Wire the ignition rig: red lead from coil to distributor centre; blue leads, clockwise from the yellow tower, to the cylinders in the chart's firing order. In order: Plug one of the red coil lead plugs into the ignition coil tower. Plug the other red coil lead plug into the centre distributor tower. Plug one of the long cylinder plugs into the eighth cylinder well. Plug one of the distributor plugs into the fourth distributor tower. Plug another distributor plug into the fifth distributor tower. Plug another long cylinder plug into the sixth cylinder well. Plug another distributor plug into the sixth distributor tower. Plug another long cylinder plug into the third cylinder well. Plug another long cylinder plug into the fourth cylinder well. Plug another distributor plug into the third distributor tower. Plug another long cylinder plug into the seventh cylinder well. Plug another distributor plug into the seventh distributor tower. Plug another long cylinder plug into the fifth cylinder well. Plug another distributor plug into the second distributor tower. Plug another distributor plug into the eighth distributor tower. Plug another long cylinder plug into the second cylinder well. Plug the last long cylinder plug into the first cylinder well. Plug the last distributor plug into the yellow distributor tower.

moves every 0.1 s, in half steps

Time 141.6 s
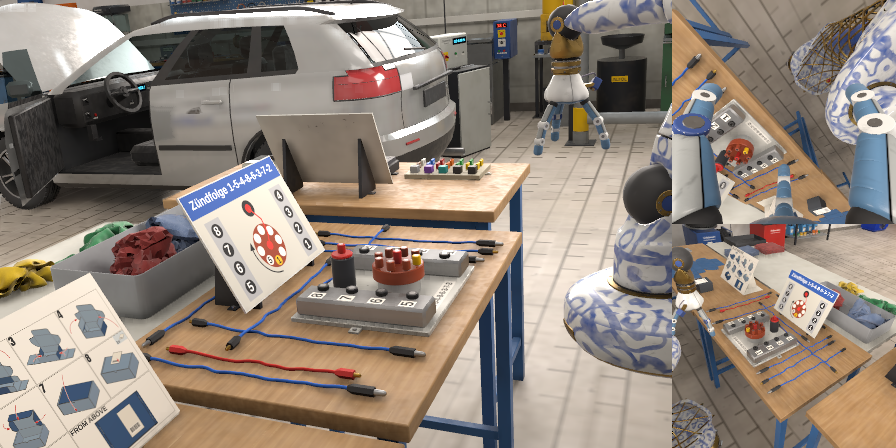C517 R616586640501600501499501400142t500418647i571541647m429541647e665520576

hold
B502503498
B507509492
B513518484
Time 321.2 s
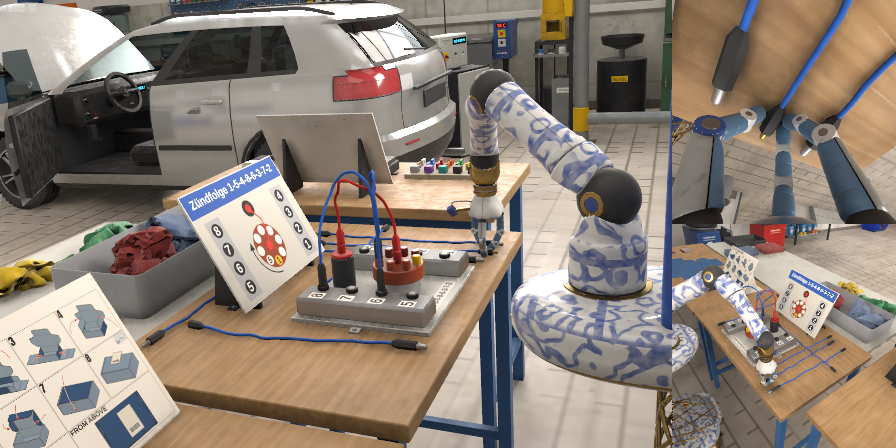C517 R584664701501600506539494592015t500468647i507503648m493503648e574554633

hold
hold
hold
Rt500506500
hold
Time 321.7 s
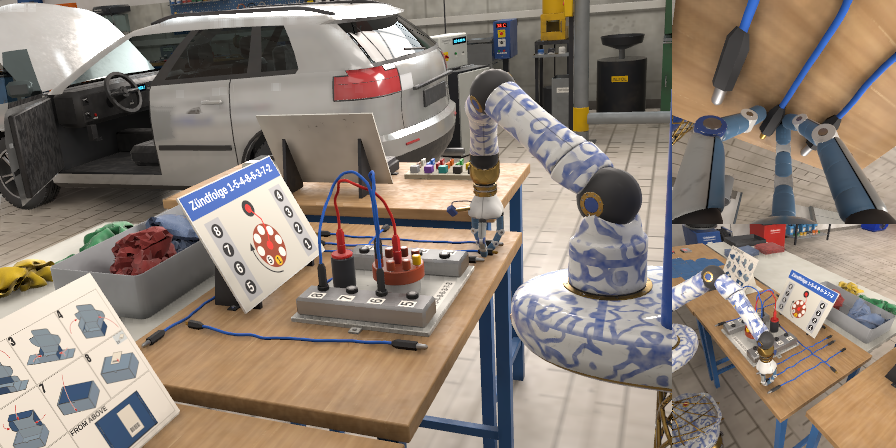C517 R584664701501600506539494592015t500468647i507503648m493503648e574554633

hold
Rt500507499
hold
hold
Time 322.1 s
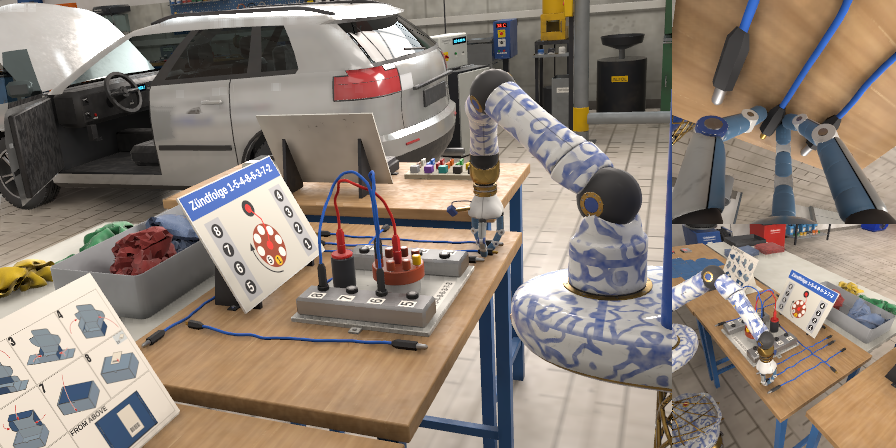C517 R584664701501600506539494592014t500470647i507503648m493503648e574554633

Rt500506498i491496495m509496495
Rt500516494i479489485m521489485
Rt500526489i469483473m531483474
Rt500527487i466482469m533482469
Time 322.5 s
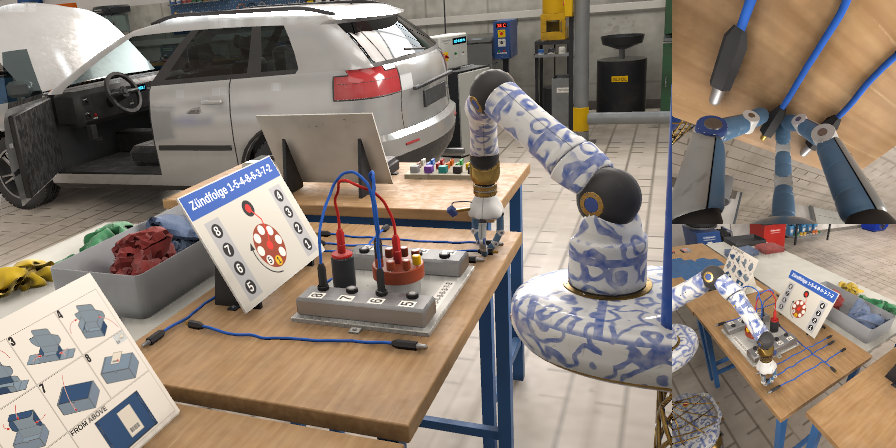C517 R584665702501600506540494592010t500472645i505501647m495501647e574554633

Rt500526488i467483470m532483470
hold
hold
R504502500
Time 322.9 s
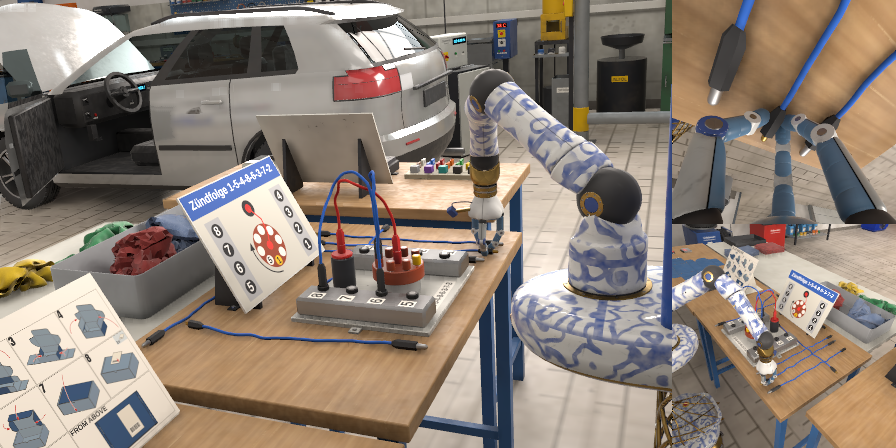C517 R584665702502600507539493592008t500474645i505501647m495501646e574554632

R506490498m532483471
R510468493
R515446487
R525426479
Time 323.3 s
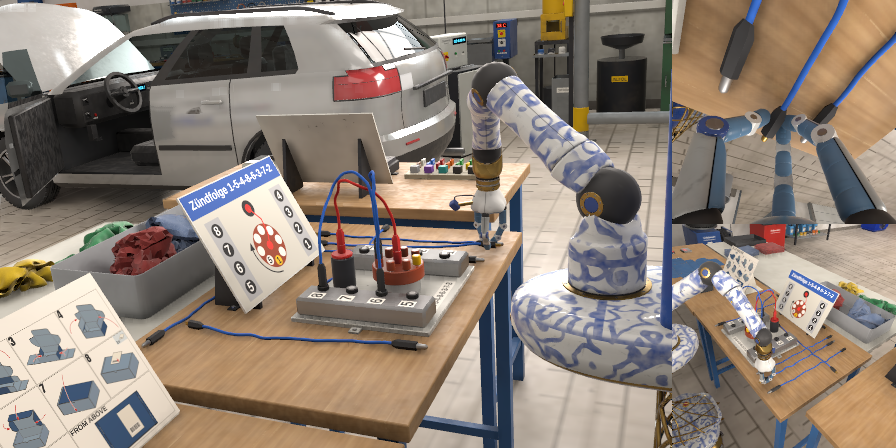C517 R586659700502600508539492592008t500474645i505502647m495502647e575549629

R534412472
R542402462
R546396458
R548394457
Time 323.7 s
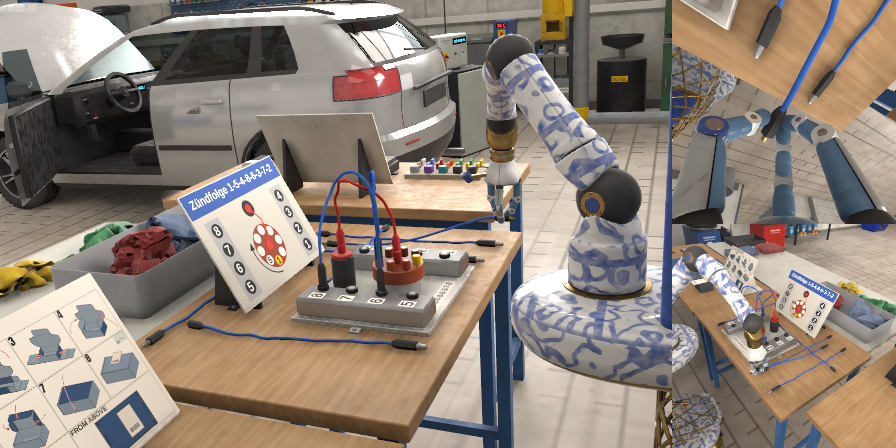C517 R594638693502600509539491592008t500474645i505502647m495502647e581535618

R551396455
R551396453
R553396451
R555398449
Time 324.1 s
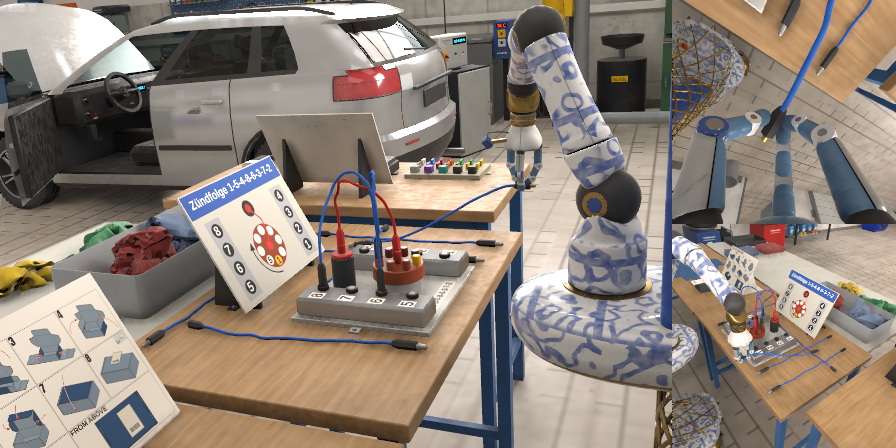C517 R605615682502600509539491591008t500474645i505502647m495502647e592522602

R547410450498500500500
R506462462500496506500
R457518476503490516500
R415536475508484529500
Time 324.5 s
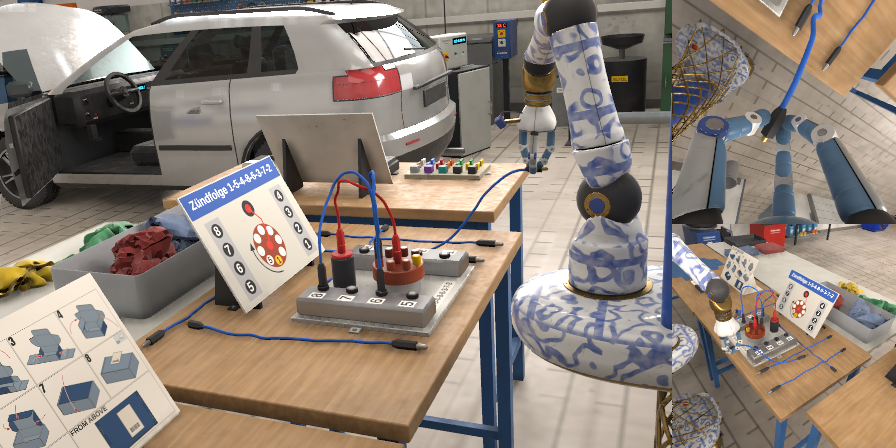C517 R606607674496599510536492593008t500474645i505502647m495502647e601517592

R396528468512478541500
R392516464513472551500
R394512466513468555500
R398510468511468557500
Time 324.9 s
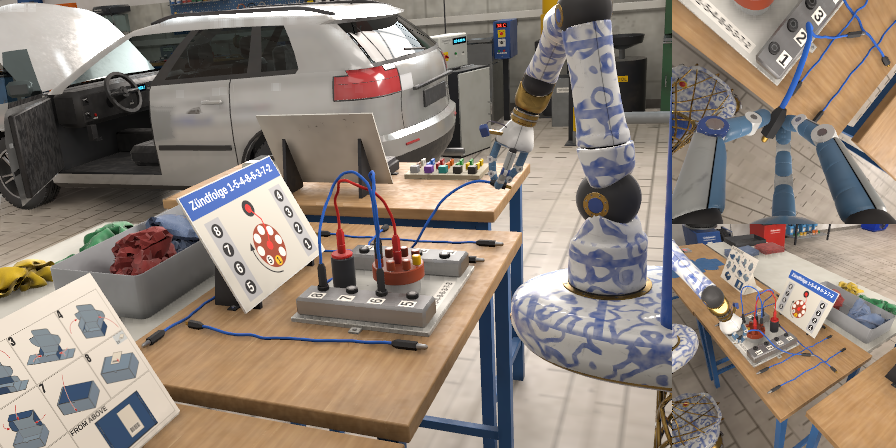C517 R585612668466593515523493597008t500475645i505502647m495502647e606516587

R400508468507468560500
R397508470503466564500
R391510472500466568500
R387512474496466570500e436552607
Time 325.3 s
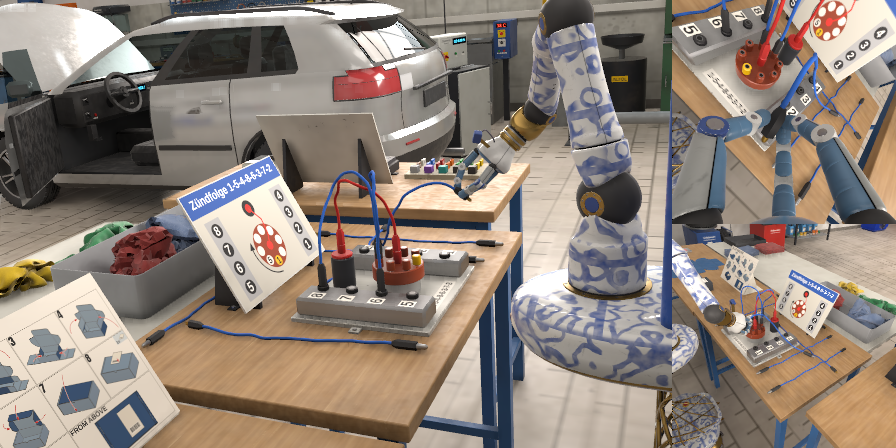C517 R558613660423564502498495600008t500475645i505502647m495502647e599519598

R383514476492466568500
R381520481489466563500t500523489
R383528488487470559500
R392542502485474551500
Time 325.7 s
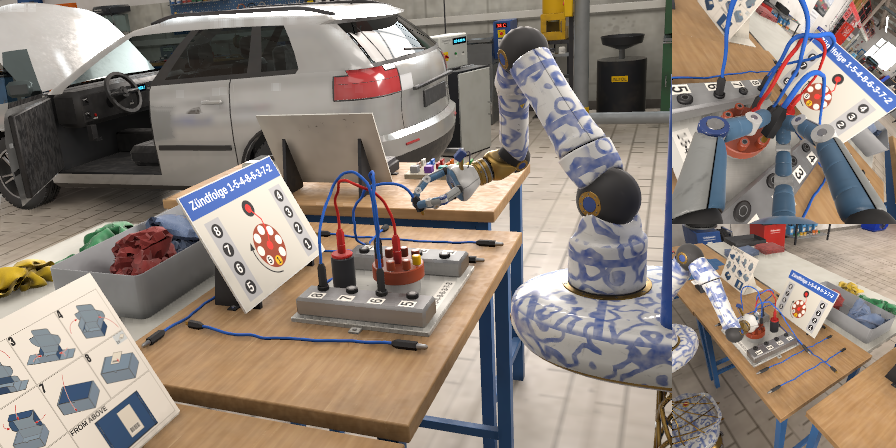C517 R532616655406523476475497597008t500475645i505502647m495502647e585536622

R407554515486480539500
R433562516491488526500
R459562512495496514500
R480550505
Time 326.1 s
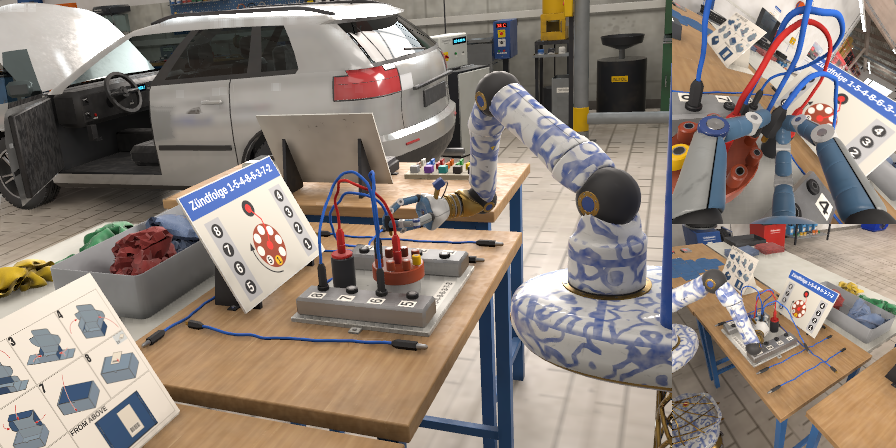C517 R517628658406502465465499594008t500475645i505502647m495502647e577558637

R492534502
R498516500
hold
hold
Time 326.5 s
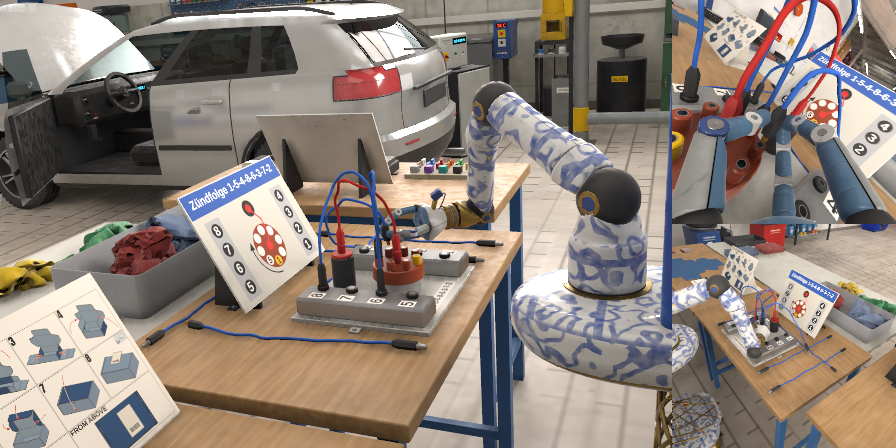C517 R516633658406502466466498594008t500475645i505502647m495502647e577561638

R500500500
hold
hold
hold
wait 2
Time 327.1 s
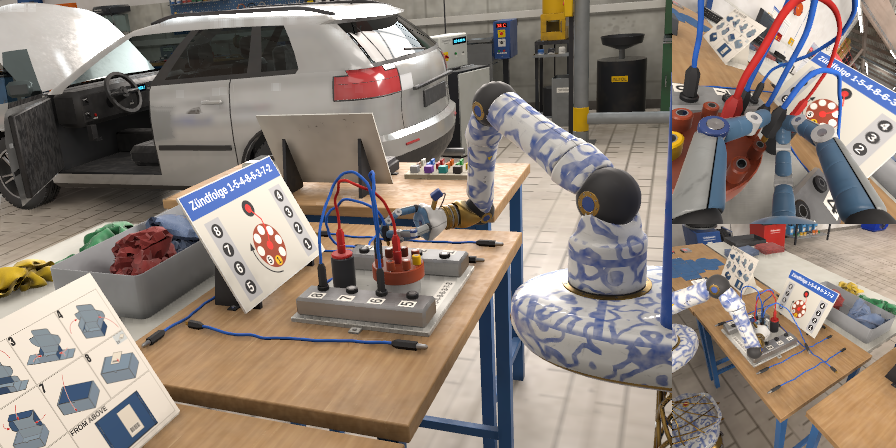C517 R516633658406502466466498594008t500475645i505502647m495502647e577561638

hold
hold
hold
R500502498502500502500
R500506498
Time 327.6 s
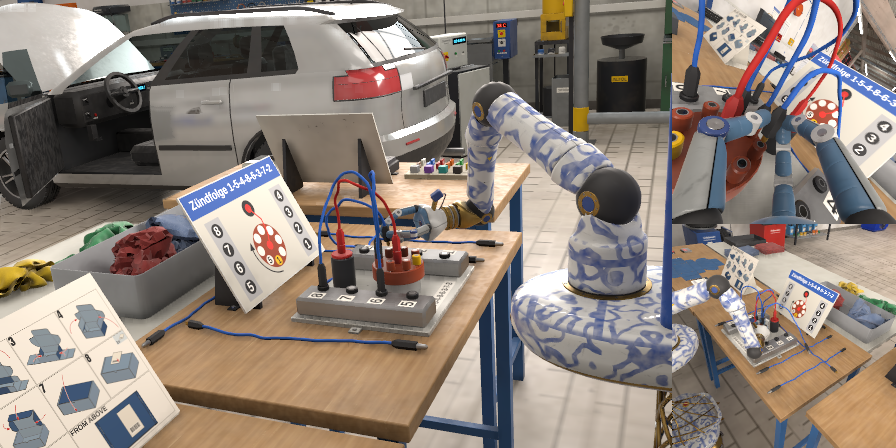C517 R516633658406501466466497594008t500475645i505502647m495502647e577562639

R500508500502500500500
R500508500
R500510500
R502510500e492510502
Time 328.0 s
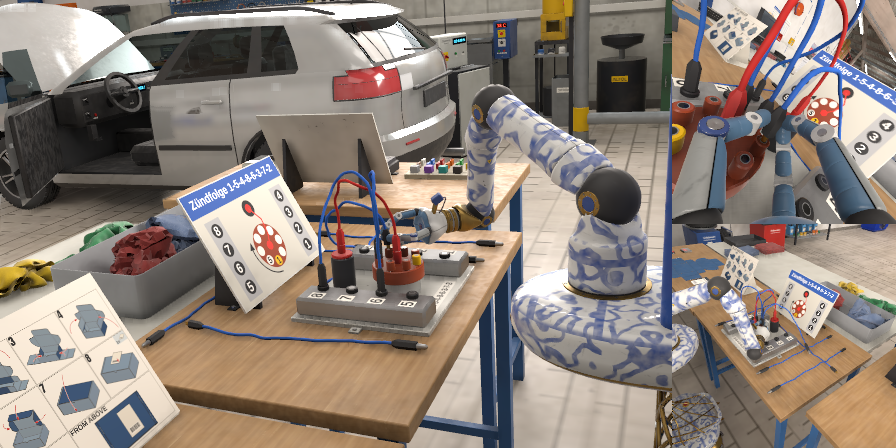C517 R516635658406502466466497594008t500475645i505502647m495502647e576563639

R506508502
R506506502
hold
R504502502
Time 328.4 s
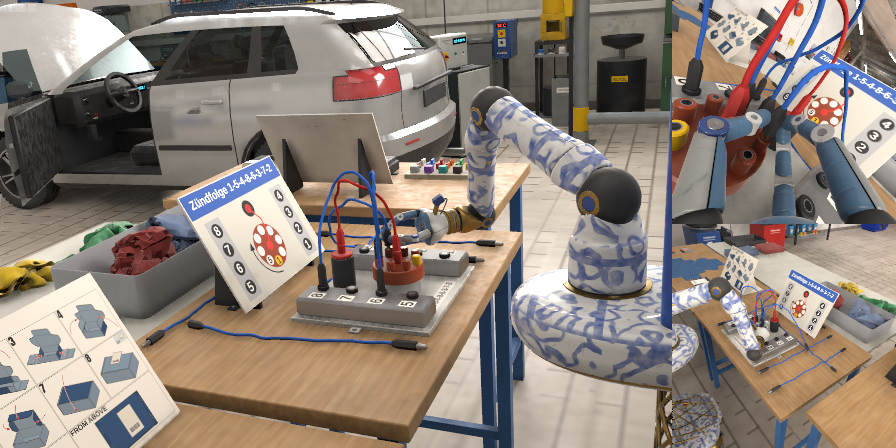C517 R516636658406501466466497594008t500475645i505502647m495502647e575564639

hold
R502502502
hold
hold
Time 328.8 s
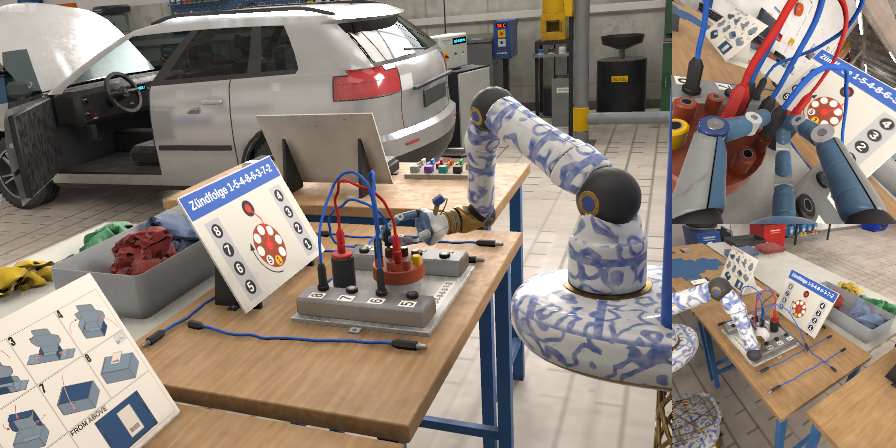C517 R517636658406501466466497594008t500475645i505502647m495502647e576564640

hold
R502502502500500500500
R502506502498500502500
R502510502498500504500
R502512502498500504500
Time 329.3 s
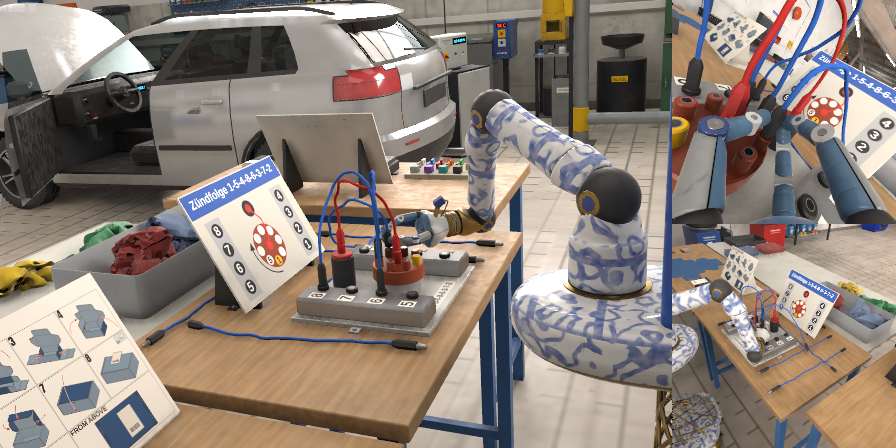C517 R517636658406499466466498594008t500475645i505502647m496502647e576566640

R502514502
R502516502
R502518502
R502520502
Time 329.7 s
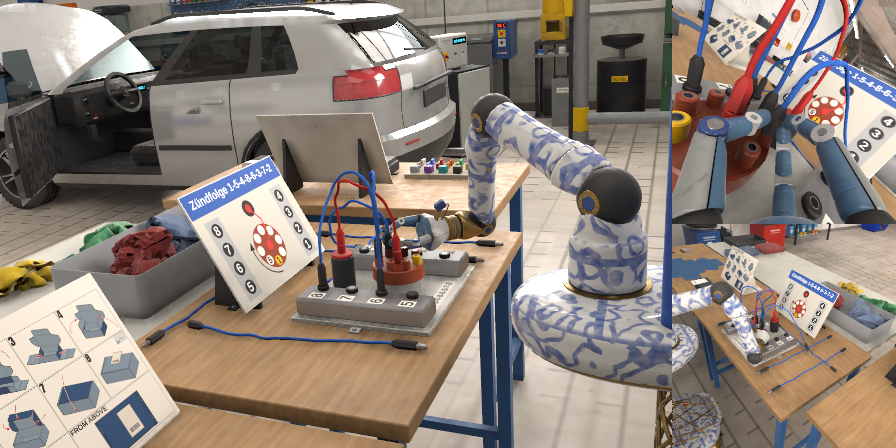C517 R517638658406497465465498594008t500475645i506501647m496501647e576568641

R502516502e512508509
R502516502
hold
hold
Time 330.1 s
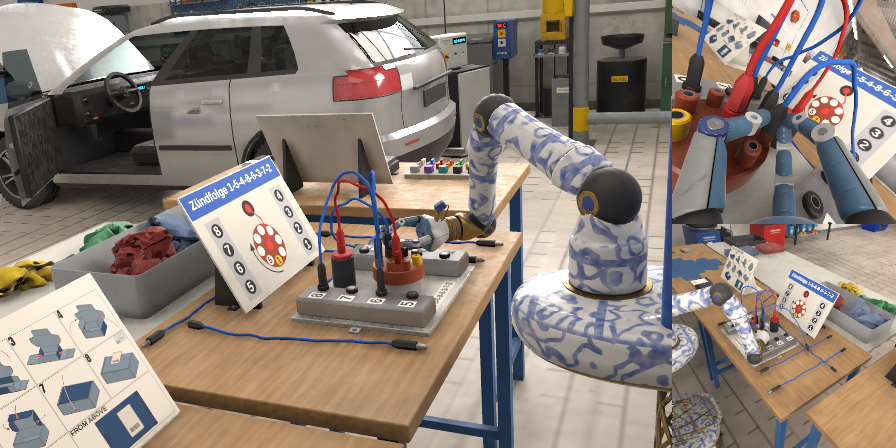C517 R517639658406497466466498594008t500475645i507501648m498501646e577569642

Ri465483469
hold
hold
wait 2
R502510502t500520491i469485475m526485477
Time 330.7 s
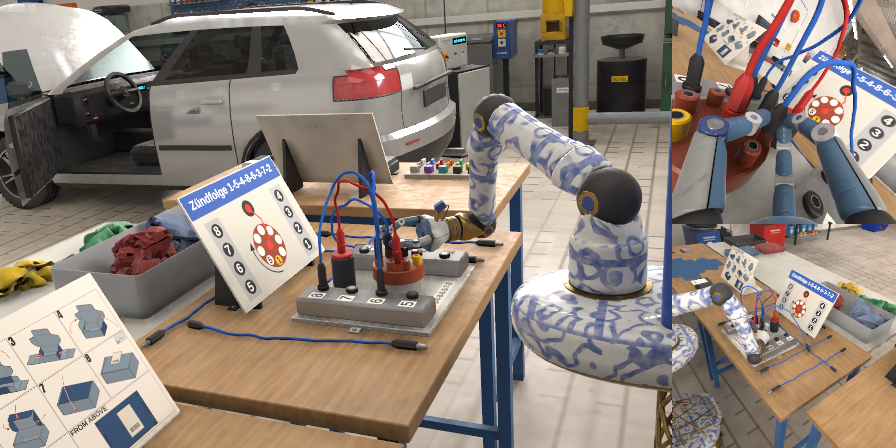C517 R517639658406497466466498594008t500475645i507501648m498501646e577569642

R502506502t500509497i486493492m512493492
R502502502t500499500i500500501m500501500
R502498502t500499500i501500500m499501500
R510492505t500499499i501501499m499501499
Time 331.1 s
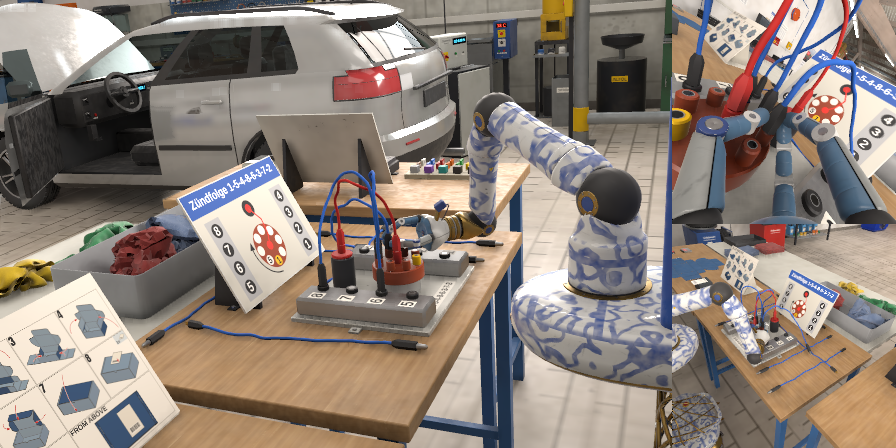C517 R517639658406498466466498594012t500472646i508502649m495503647e578568642

R522484507504500498500t500499500i502501499m499501499
R535470516508502494500t500496500i504502499m497502499
R543454520515502489500t500489501i511508499m487508500
R539434522527504477500i515511499m482510500
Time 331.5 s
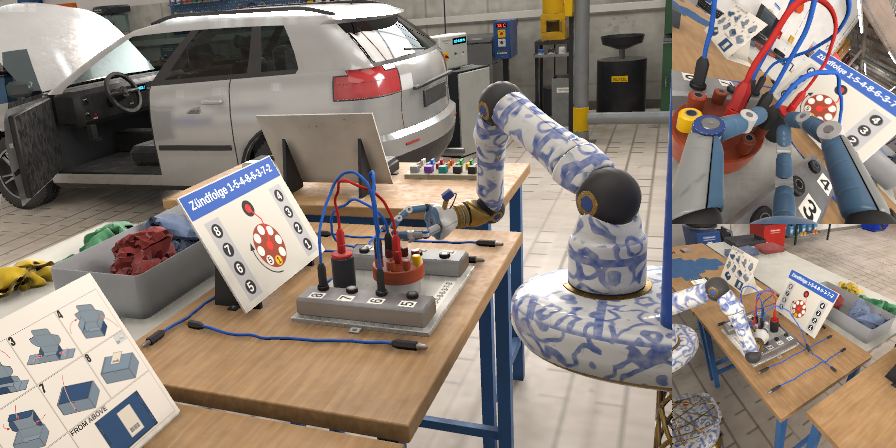C517 R524632661406505467467494594020t500468645i512504647m492505646e581560640

R527420521540506468500m483510500
R507416522548506461500t500499501
R490420528551508455500t500502501i504503500
R476430543553510451500t500504501
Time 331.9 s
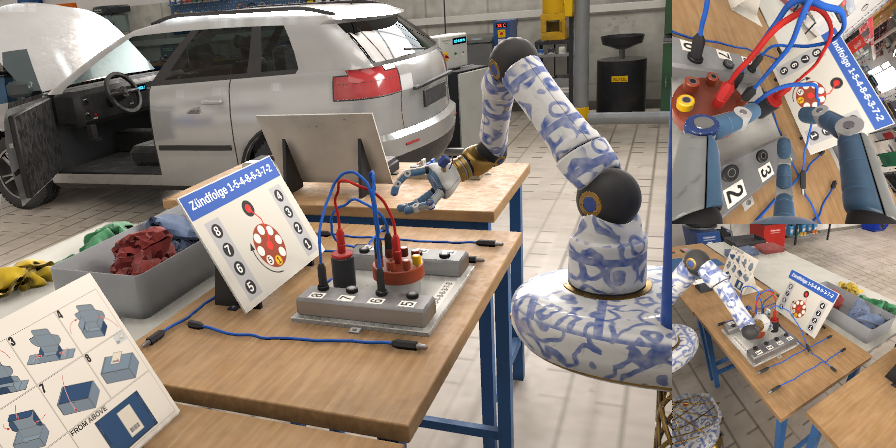C517 R526617667411541480467472590047t500462646i525514647m476514646e583536620

R465444556555510447500t500504500
R456460568557510445500t500504500e472470424
R452474573557512443500t500504500
R448488579555514443500t500505500
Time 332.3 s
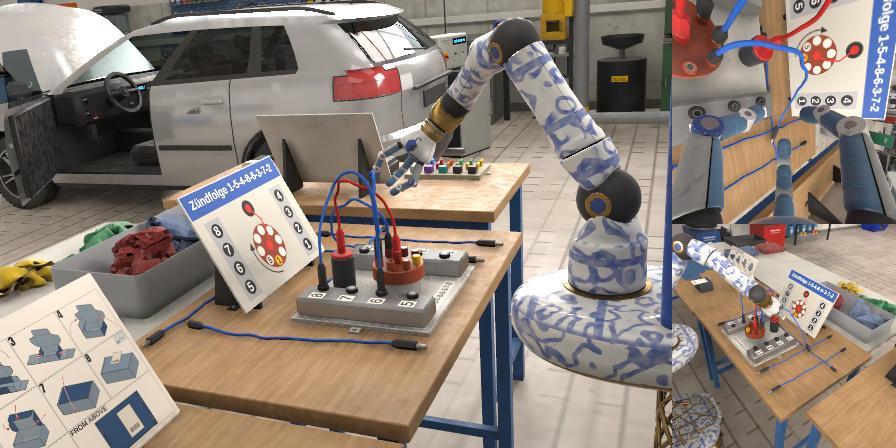C517 R519609682435575510457453577045t500467647i525514647m475515646e578528604

R445498587553516445500
R439518597547516446500
R437540599541518454500
R445578583525518473500e402612527
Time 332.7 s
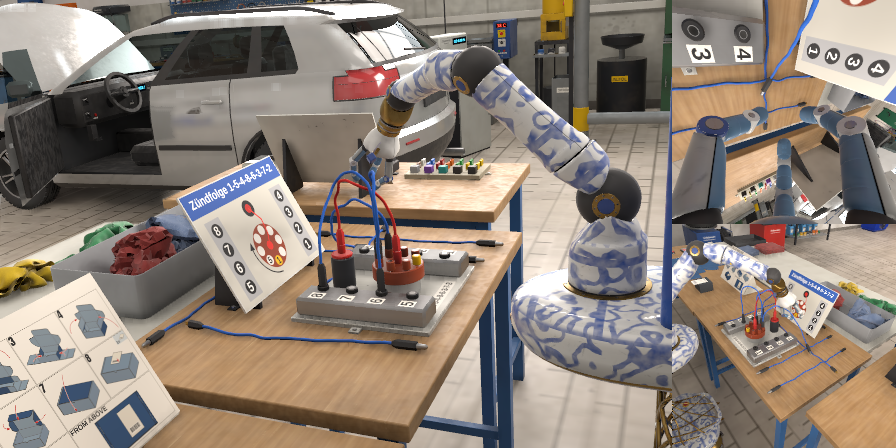C517 R510610701465585539446448566042t500471647i525514647m475515646e557542603

R461610562511516491500
R478630545502514498500
R484636533502512500500
R486626527
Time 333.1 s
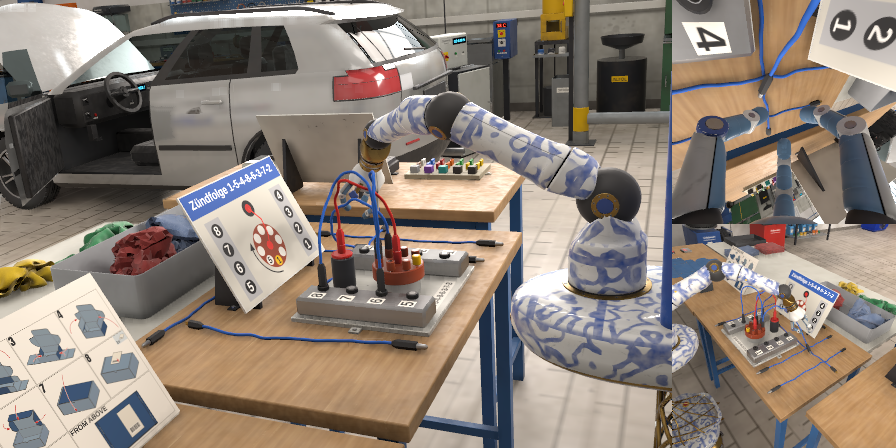C517 R503636715478584549450447569042t500471647i525514647m475515646e547563612

R489608525500504502500
R493580522
R495554514
R498528504
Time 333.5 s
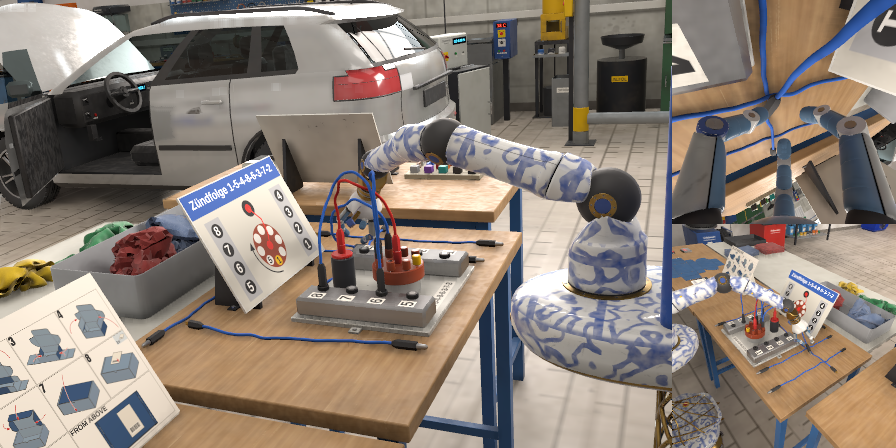C517 R500653720478584549451447569042t500471647i525514647m475515646e546575618

R500512500
hold
hold
Rt500493500i491495500m508495501
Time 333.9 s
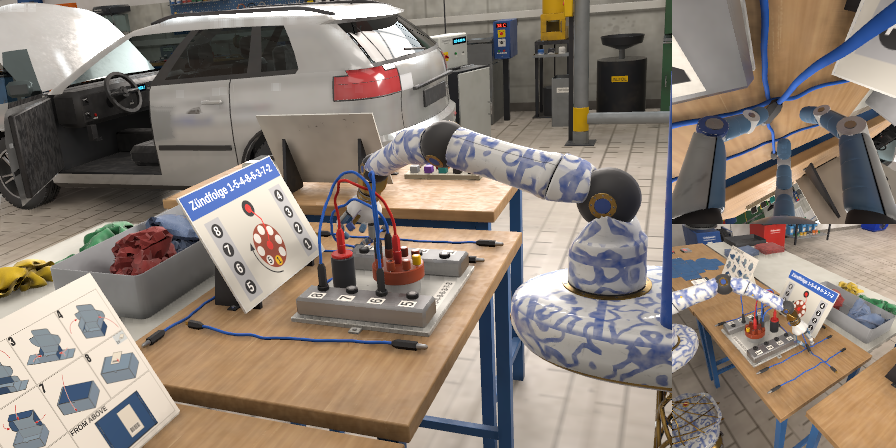C517 R500654720478584549452447569042t500471647i525514647m475515646e546576618

Ri493496502m507496502
Ri493496501m507496501
Ri491495499m509495499
hold
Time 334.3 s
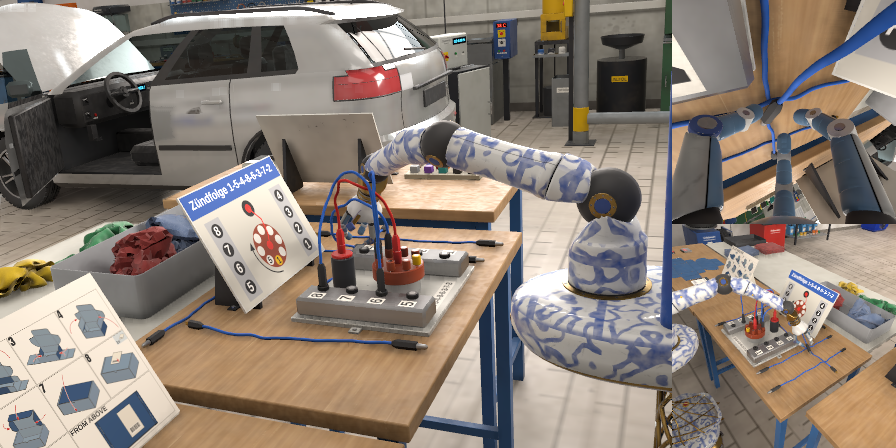C517 R500654720478584549452447569035t500464647i518510648m483510648e546576618

hold
hold
hold
hold
R500502502
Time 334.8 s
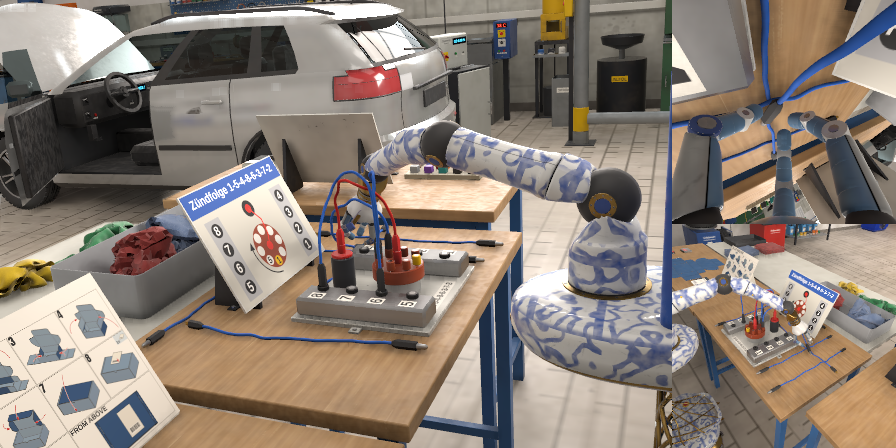C517 R500654720478584549452447569027t500464647i512507647m488507646e546576618

R498508502
R498514504502500498500
R498520508
R495520510
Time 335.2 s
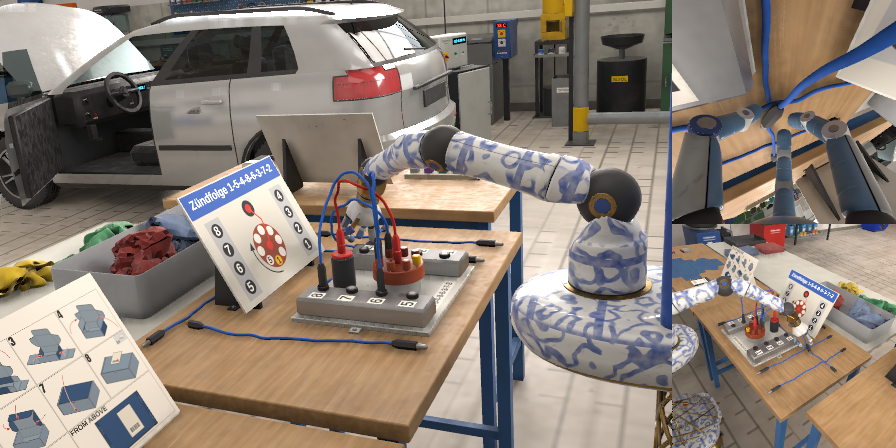C517 R500657721479584550451447569027t500464647i512507647m488507646e545579619

R495516510
R498512506
R498508504
hold
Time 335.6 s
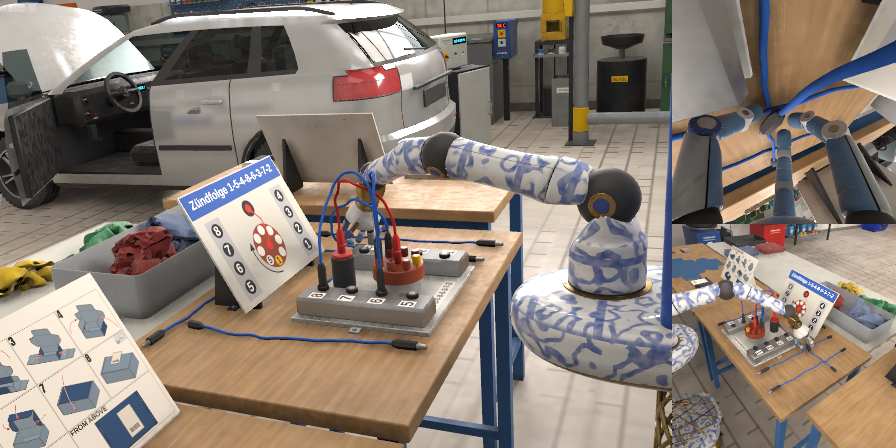C517 R499660723479584550451447569027t500464647i512507647m488507646e546583621

hold
hold
Rt500501500i499500500
Rt500505500i496498500m504498500
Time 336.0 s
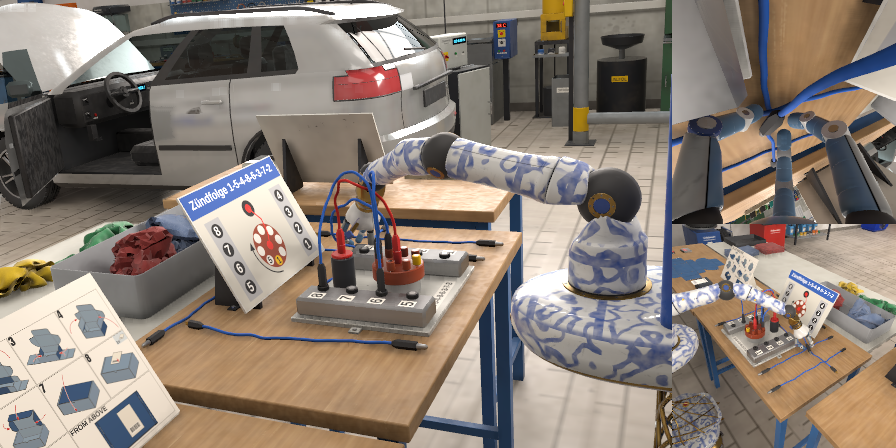C517 R499660723479584550451447569026t500465647i512507646m488507646e546583621

hold
Rt500505500i496497500m504498500
Rt500505500i496497500m504497500
Rt500505500i496497500m504497500
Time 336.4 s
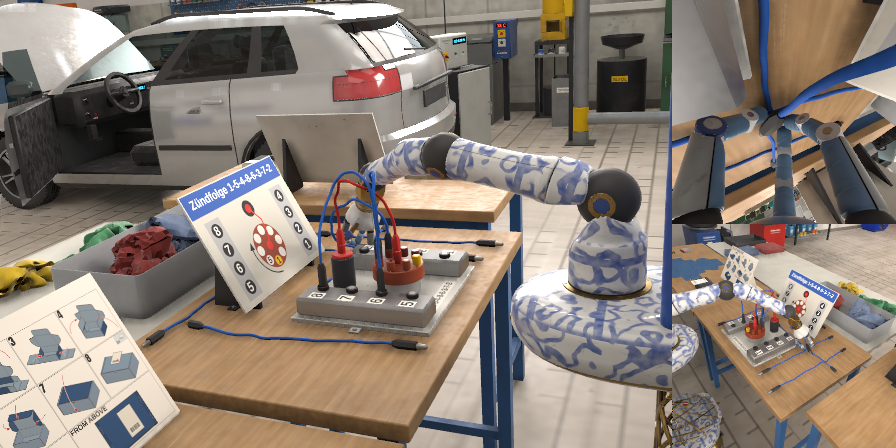C517 R499660723479584550451447569015t500470647i507504647m492504647e546583621

Rt500505500i495498500m504497500
Rt500506500i495497500m505497500
Rt500501500i496498499m506497499
Rt500503499i494497497m505498497
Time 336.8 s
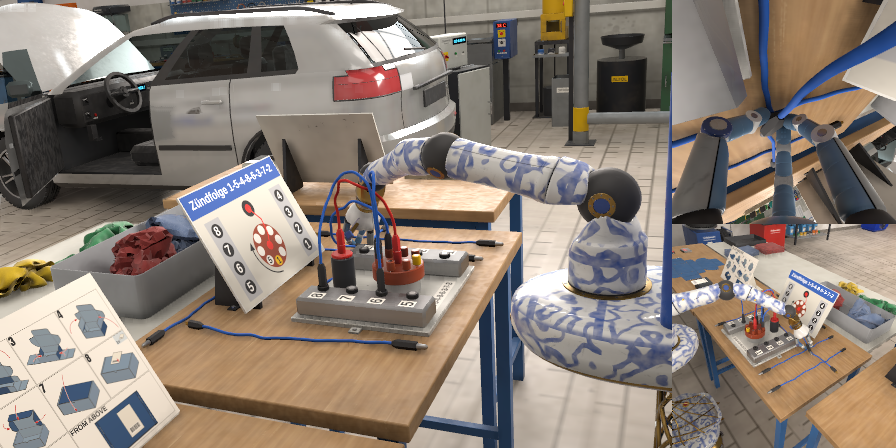C517 R499660723479584550451446569012t500473647i507503649m494503649e546583621

Rt500514495i482490488m517491489
Rt500523490i472485478m526485479
Rt500527487i468483472m531483473
hold
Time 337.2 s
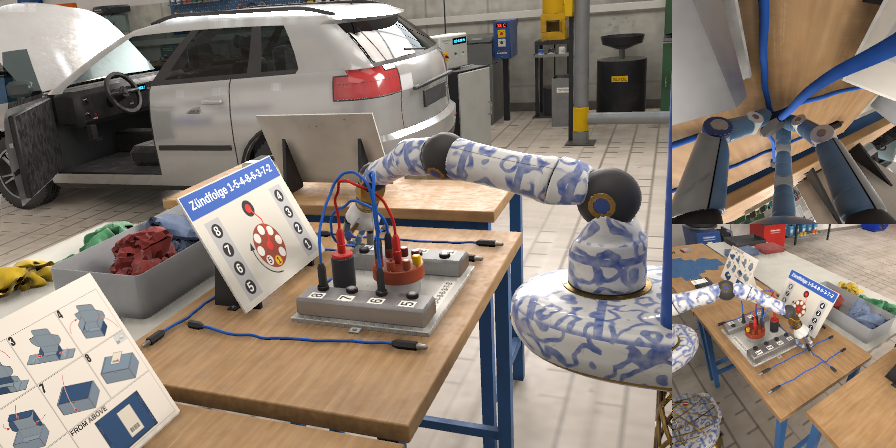C517 R499660723479584550451446569008t500475647i505502648m495502647e546583621

Ri469483473
Rt500524488
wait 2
R500492500
R500482500
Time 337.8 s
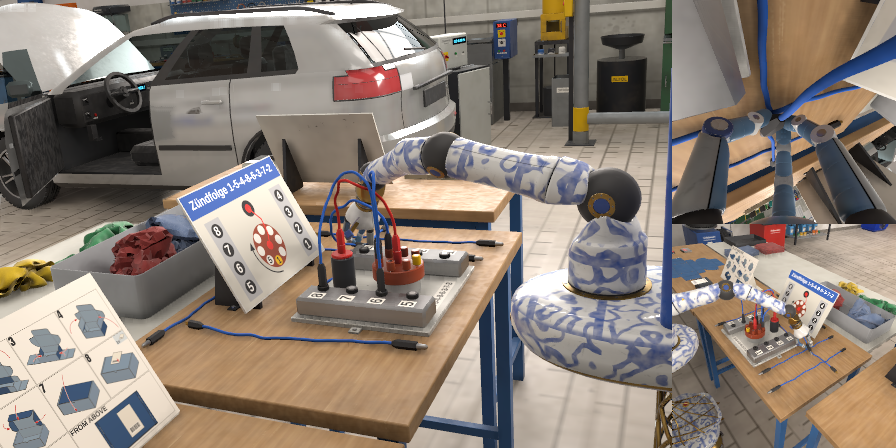C517 R499659723479584550451446569008t500476646i505502648m495502647e546583621

R502466498498498502500
R502450498496498504500e504472496
R504428496490494507500
R507410490481490513500
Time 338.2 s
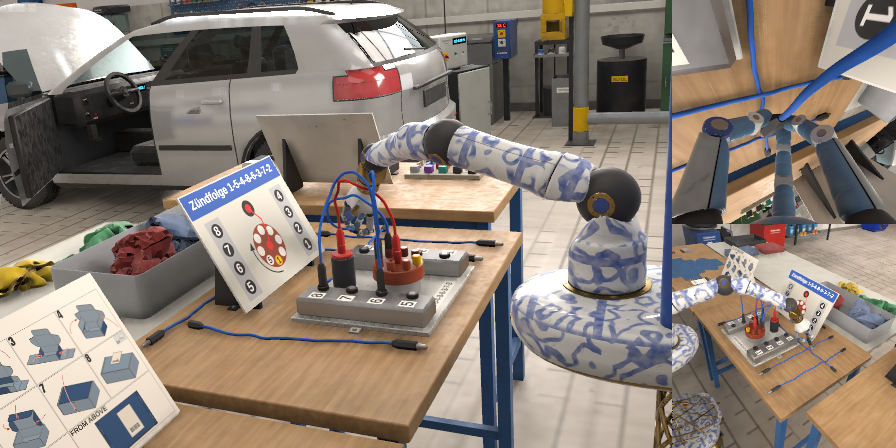C517 R499647722473585545451448570008t500476646i505502648m495502647e548576621

R517398481471486520500
R524392469465482526500
R531396454458478530500
R533404440452476529500
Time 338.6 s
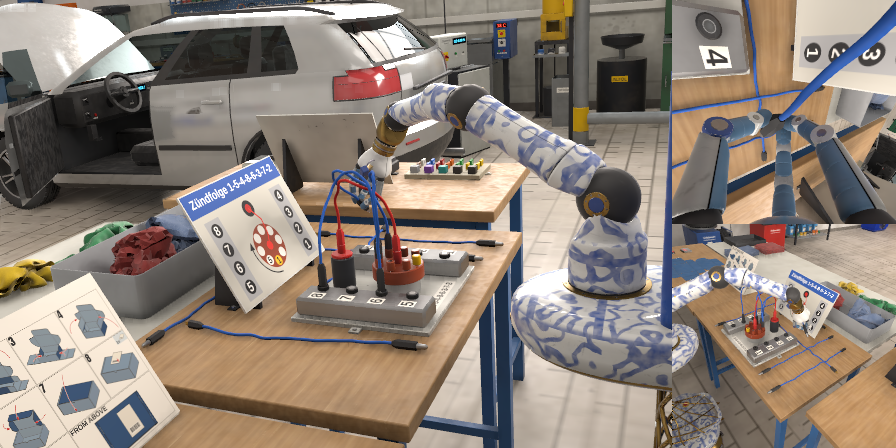C517 R504625713452586517451458576007t500476646i505502648m495502647e561560626

R538420426446474529500
R541440416440472529500
R543468410436472529500e548512543
R543496412434470526500
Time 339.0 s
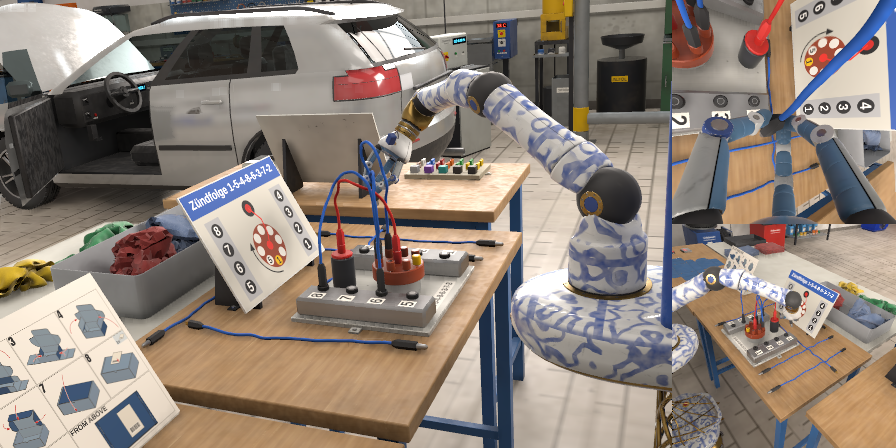C517 R511614696438575478444477580007t500476646i505502648m495502647e573556633

R536536424439472521500
R531576444449478515500
R520590465466486508500
R509582484482492503500
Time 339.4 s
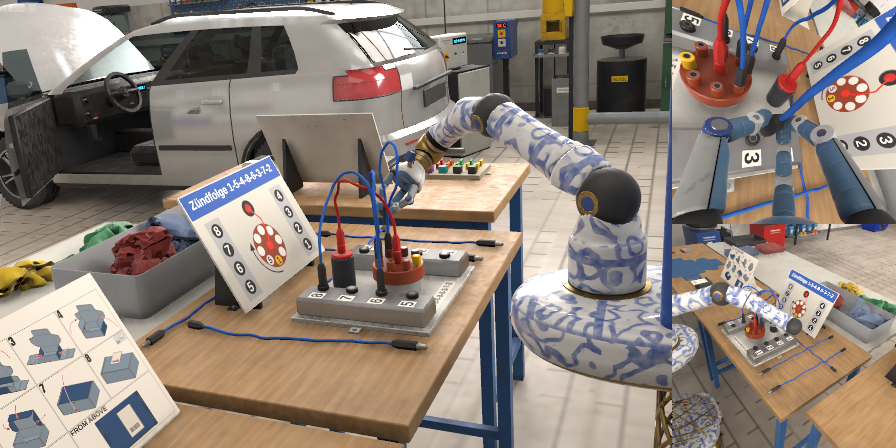C517 R517628682436553444433499575007t500476646i505502648m495502647e577568642

R504560494494496502500
R502540498
R500520498
hold
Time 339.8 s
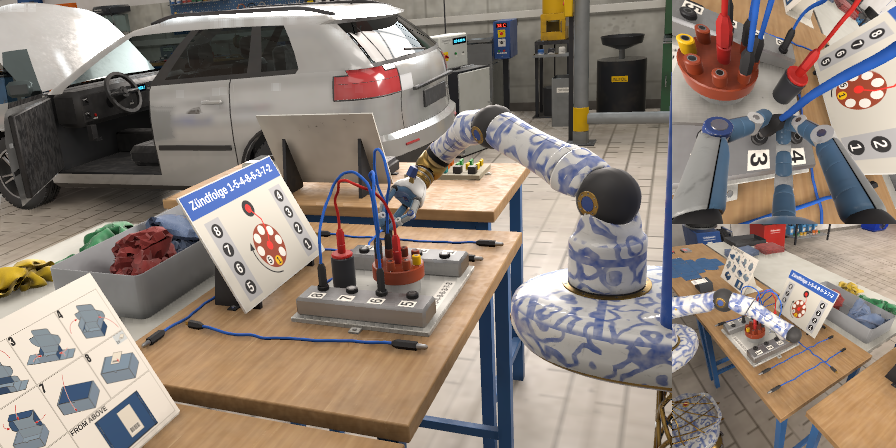C517 R517636682436551442433499574007t500476646i505502648m495502647e577575644

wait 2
R500500500
R500504498504500500500
R502506498508500498500
R502508498
